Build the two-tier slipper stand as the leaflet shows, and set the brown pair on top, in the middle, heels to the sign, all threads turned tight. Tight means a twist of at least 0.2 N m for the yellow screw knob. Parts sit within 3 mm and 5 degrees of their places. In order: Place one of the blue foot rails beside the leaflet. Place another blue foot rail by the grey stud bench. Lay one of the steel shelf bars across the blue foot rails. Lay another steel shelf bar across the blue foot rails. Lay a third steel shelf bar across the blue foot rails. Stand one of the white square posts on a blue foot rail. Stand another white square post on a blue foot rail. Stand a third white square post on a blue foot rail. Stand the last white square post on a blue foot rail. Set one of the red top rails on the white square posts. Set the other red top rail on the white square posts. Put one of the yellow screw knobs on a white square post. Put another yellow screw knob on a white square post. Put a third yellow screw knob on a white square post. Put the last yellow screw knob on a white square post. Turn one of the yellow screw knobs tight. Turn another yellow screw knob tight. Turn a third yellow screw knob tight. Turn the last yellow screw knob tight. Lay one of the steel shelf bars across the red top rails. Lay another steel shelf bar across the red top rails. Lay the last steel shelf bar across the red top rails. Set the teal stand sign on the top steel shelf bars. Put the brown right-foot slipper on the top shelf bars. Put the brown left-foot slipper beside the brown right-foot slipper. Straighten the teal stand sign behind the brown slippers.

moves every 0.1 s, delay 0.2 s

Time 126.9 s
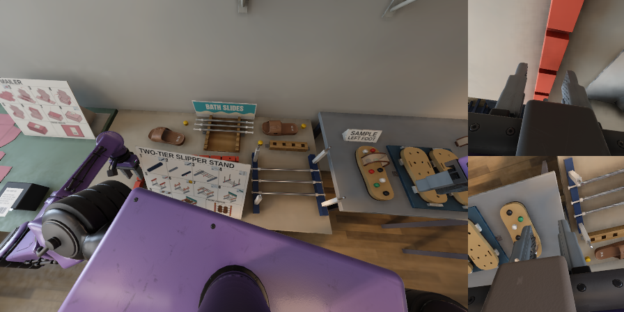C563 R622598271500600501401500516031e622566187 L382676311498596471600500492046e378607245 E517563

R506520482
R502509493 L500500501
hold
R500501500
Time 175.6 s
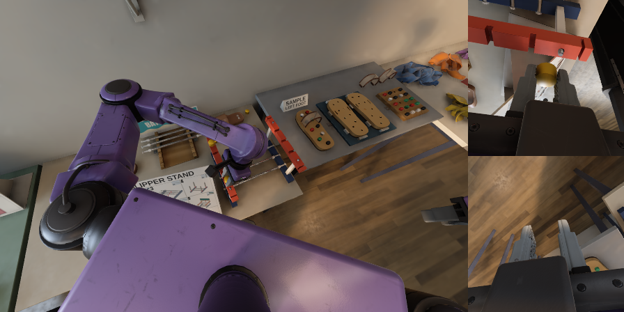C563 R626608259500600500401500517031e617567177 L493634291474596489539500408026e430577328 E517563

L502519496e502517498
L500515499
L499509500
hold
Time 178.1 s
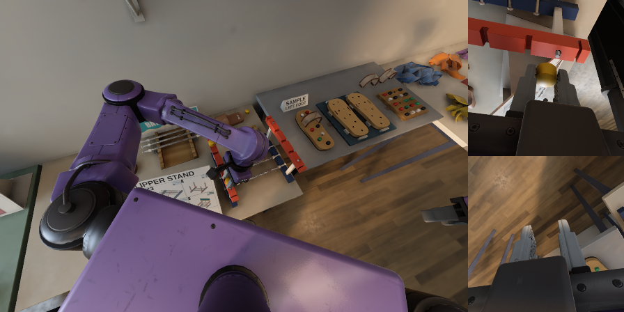C563 R626608259500600500401500517031e616567177 L493635290474596489538500408026e431578329 E517563

L500515499e500514498
L499509500
hold
hold
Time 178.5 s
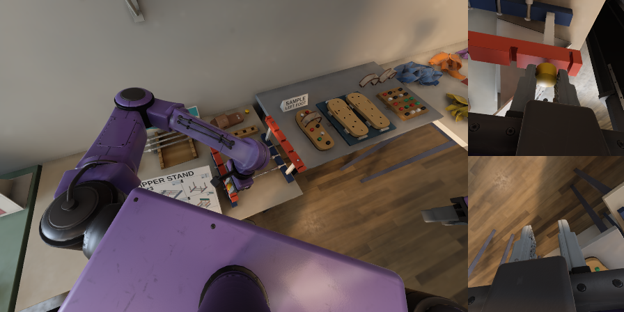C563 R626607260500600500401500517031e616567177 L494641289474596489539500408026e432582328 E517563

hold
hold
hold
L499499500
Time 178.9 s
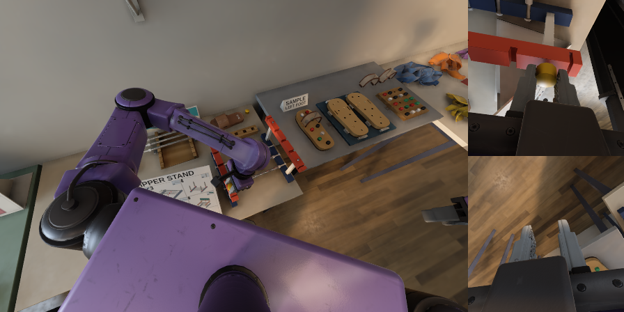C563 R626607260500600500401500517031e616567178 L494640289474596489539500408026e432582328 E517563

L499494500
hold
L500494500
hold
hold
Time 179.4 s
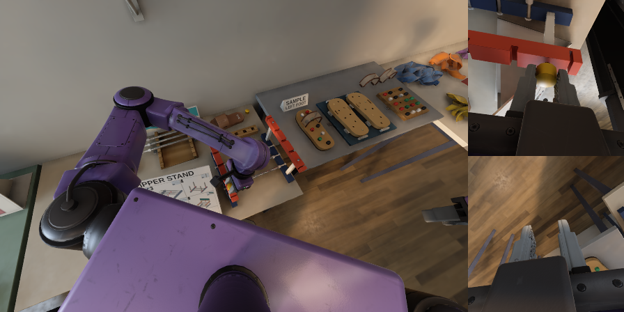C563 R626607259500600500401500517031e616567177 L494639289474596489539500408026e431580328 E517563

hold
hold
L500504500
L500507500500499500500
L500509499
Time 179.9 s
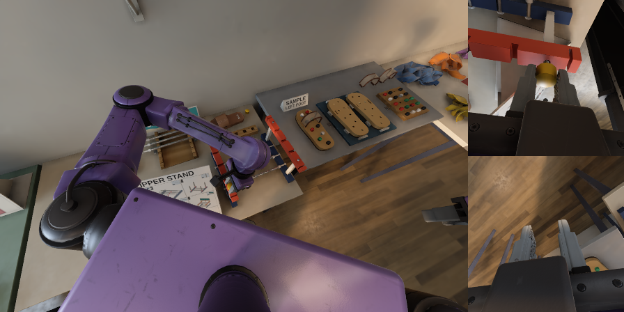C563 R626607260500600500401500517031e616567177 L494639289474596489539500408026e432580328 E517563

L500507500
L500505500
hold
hold
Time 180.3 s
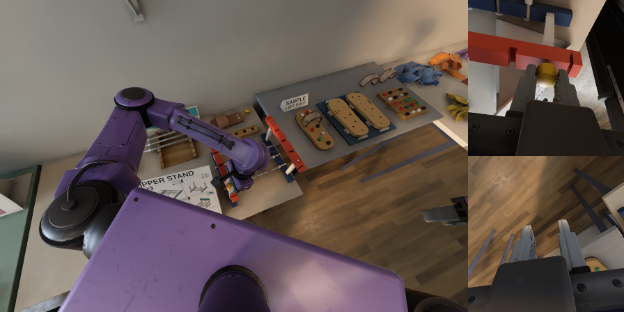C563 R626607260500600500401500517031e616567177 L494641289474596489539500408026e432582328 E517563

hold
L500501500500500500514
hold
hold
hold
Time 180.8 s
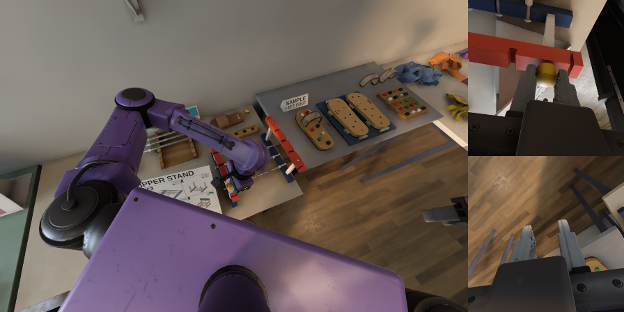C563 R626607260500600500401500517031e616567177 L494642289474596489539500408040e432582328 E517563

L501494500e501499500
L504484501e502492502
L503470506e500479503
L500458513501500499500e495470502
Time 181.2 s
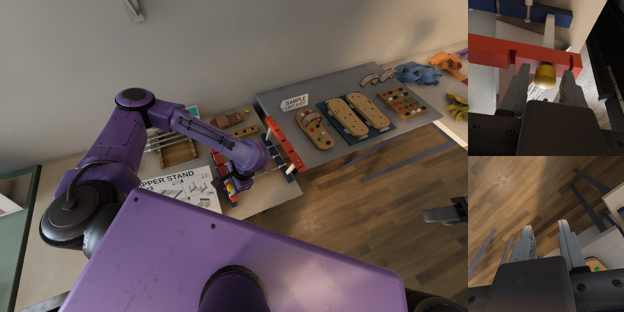C563 R626607260500600500401500517031e616567177 L495640289474596489539500408040e432581328 E517563

L491451520501500498500e479465500
L480451526501500497500e464469494
L468456531502500496500
L460462535502500495500
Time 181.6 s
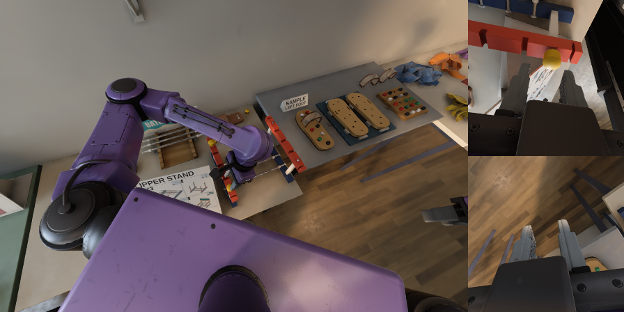C563 R626608260500600500401500517031e616567177 L494627293476597490539500408040e426571328 E517563

L455468537502500495500
L452473538502500495500e434493467
L450477538503500495500e438499462
L448481538503500495500e443504458
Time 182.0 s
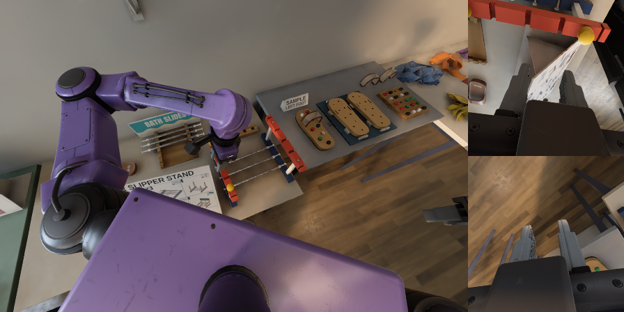C563 R626607260500600500401500517031e616567177 L481613305482598492539500408040e405564320 E517563

L447484538503500496500e448506456
L446487539503500496500
L445490539503500495500
L444492539502500495500
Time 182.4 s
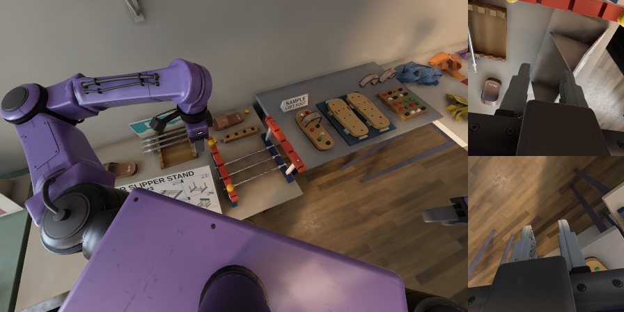C563 R626608260500600500401500517031e616567177 L464607318489599495539500408040e386567305 E517563

L444496538502500495500
L444500538503500495500
L449507534503500496500
L459515528502500497500
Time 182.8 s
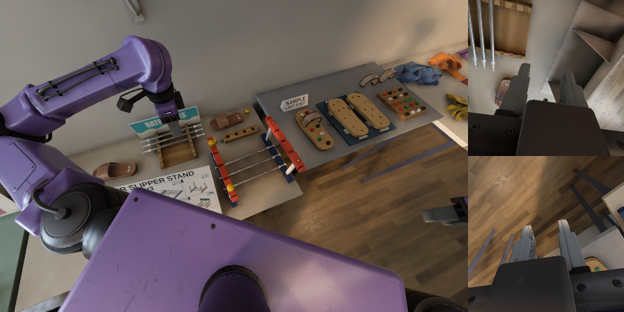C563 R626608260500600500401500517031e616567177 L443605333497600498539499408040e375568290 E517563

L472516519502500498500
L485512510
L494505504501500500500
hold
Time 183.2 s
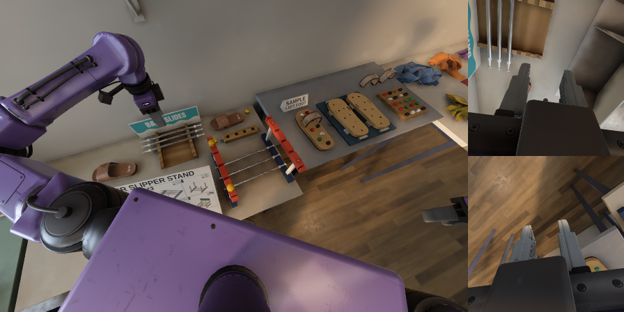C563 R626608260500600500401500517031e617567177 L432609340500600500539500408040e372569283 E517563

hold
hold
hold
B500500505
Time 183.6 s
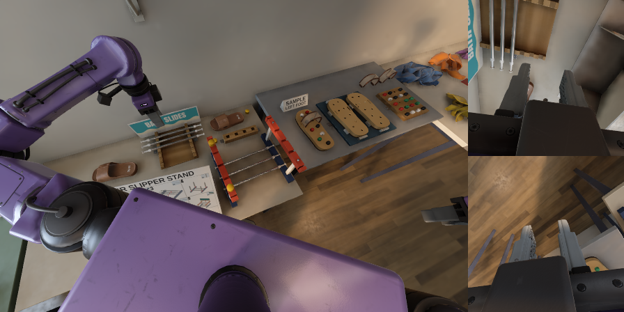C563 R626608260500600500401500517031e616567177 L431609341500600500539500408040e372569283 E517563

B500500513
B500500523
R499500501 L499500500 B500500532
L498500500 B500500541
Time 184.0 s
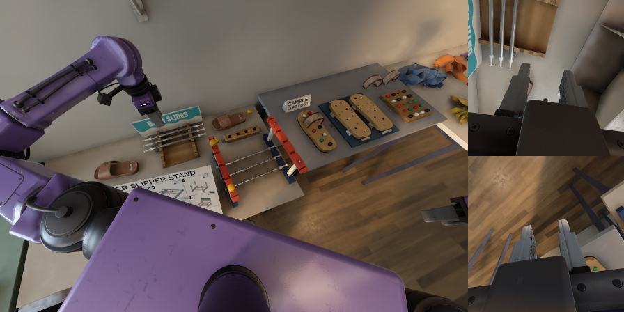C563 R626608260500600500401500517031e616567177 L431609341500600500539500408040e372569283 E517563

B500500550
B500500557
L499500499 B500500563
R500499501 B500500568
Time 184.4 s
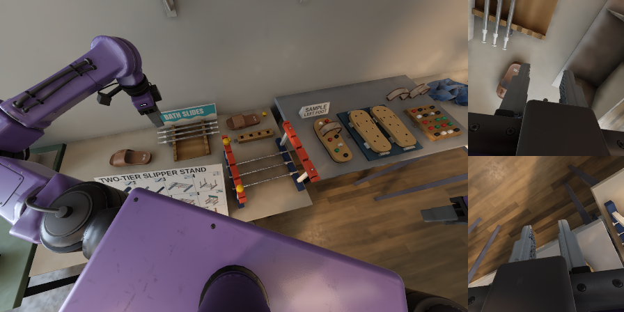C563 R626608260500600500401500517031e616567178 L431609341500600500539500408040e372569282 E517563

B500500573
L499500500 B500500577
R499500500 B500500580
B500500582
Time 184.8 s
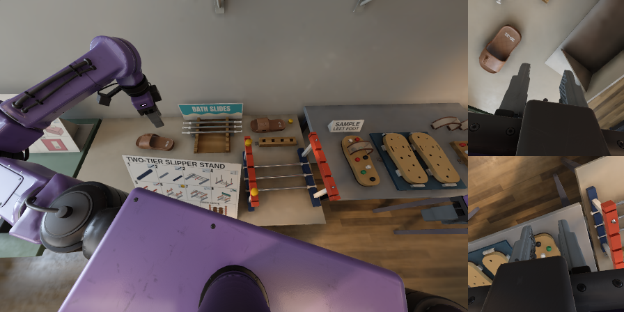C563 R626608260500600500401500517031e615567174 L431609341500600500539500408040e374569286 E517563

B500500582
B500500582
B500500580
B500500578
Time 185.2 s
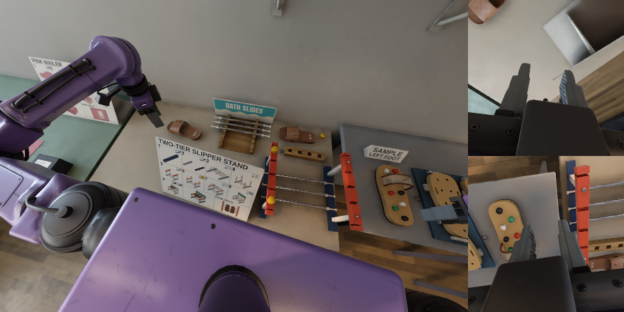C563 R626608260500600500401500517031e615567174 L431609341500600500539500408040e374569286 E517563

B500500573
B500500569
B500500563
B500500556
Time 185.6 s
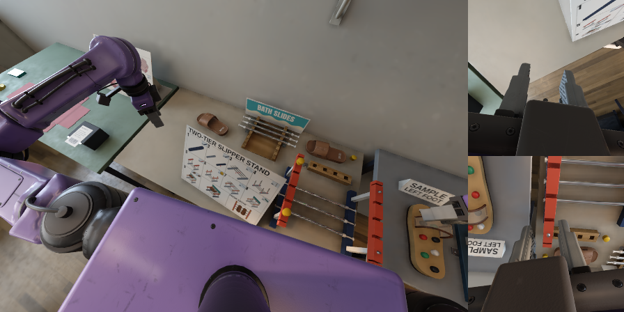C563 R626608260500600500401500517031e617567178 L431609341500600500539500408040e372569282 E517563

R501500499 B500500548
L501500500 B500500540
B500500532
B500500523
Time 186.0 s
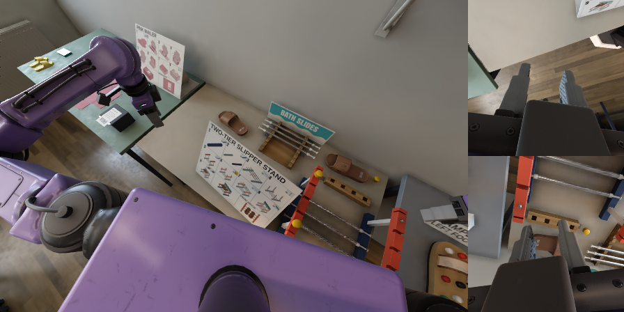C563 R626608260500600500401500517031e616567176 L431609341500600500539500408040e373569284 E517563

L501500500 B500500514
R501500499
L502499500
L501499500
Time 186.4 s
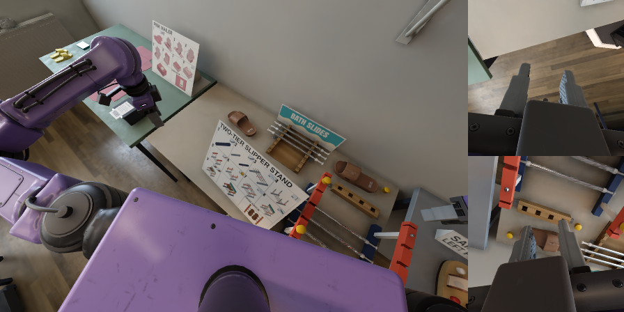C563 R626608260500600500401500517031e617567178 L431609341500600500539500408040e372569282 E517563

R500500499
hold
hold
hold
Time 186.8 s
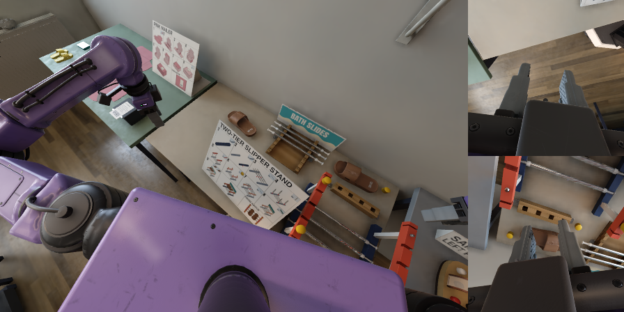C563 R626608259500600500401500517031e616567177 L431609341500600500539500408040e372569283 E517563

R498508507500498500515
R495517516500496500500
R492528527500493500500
R490537535500491500500
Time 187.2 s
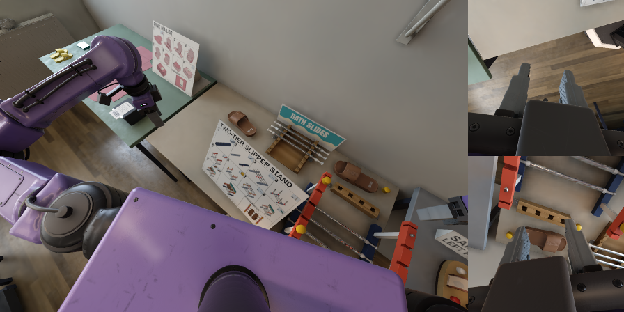C563 R625611263500600500401500514046e618567179 L431609341500600500539500408040e372569283 E517563

R488543540500489500500
R487546542500489500500
R486548543501488500500
R486549543501488500500
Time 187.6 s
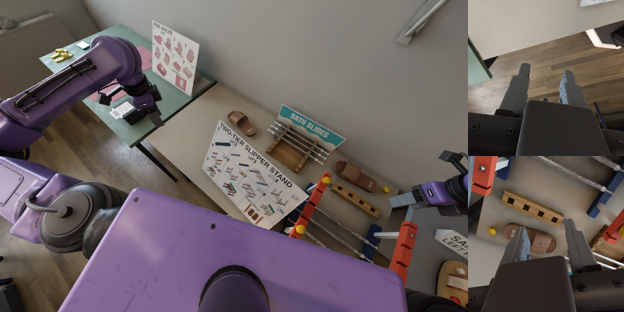C563 R621623274500600499400500503046e624569191 L431609341500600500539500408040e372569283 E517563

R486550543501488500500
R487550543501488500500
R487550542501488499500
R487551541501488499500
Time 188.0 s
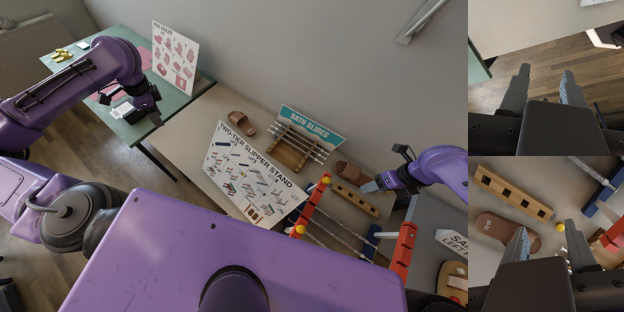C563 R617640289500600499401499489046e629572208 L431609341500600500539500408040e372569283 E517563

R487552540501488500500
R488553539501488500500e497520548
R489554537501488500500e493524547
R489554534501489500500e490526543
